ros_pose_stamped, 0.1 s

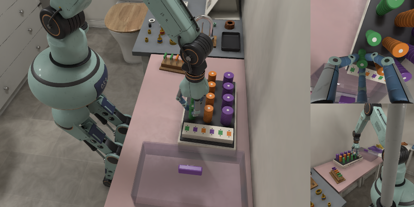R 470 -183 100, -1 0 -100, 98 -17 -1, 17, tips 0 -17 145, 14 8 146, -15 8 146. Base. Camera 499 -810 814, -17 65 -74, 98 18 -7
pose: {position: {x: 0.4702, y: -0.1830, z: 0.0996}, orientation: {x: -0.766, y: -0.643, z: 0.003, w: 0.002}}
gripper: {position: 0.0174}
thumb: {thumb_x: 0.0000, thumb_y: -0.0171, thumb_z: 0.1454}
index: {index_x: 0.0144, index_y: 0.0076, index_z: 0.1458}
middle: {middle_x: -0.0147, middle_y: 0.0082, middle_z: 0.1457}
base: {forward: 0.0000, left: 0.0000, turn_left: 0.000}

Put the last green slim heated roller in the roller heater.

gripper: {position: 0.0200}
thumb: {thumb_x: 0.0000, thumb_y: -0.0192, thumb_z: 0.1455}
index: {index_x: 0.0164, index_y: 0.0087, index_z: 0.1459}
middle: {middle_x: -0.0168, middle_y: 0.0092, middle_z: 0.1458}
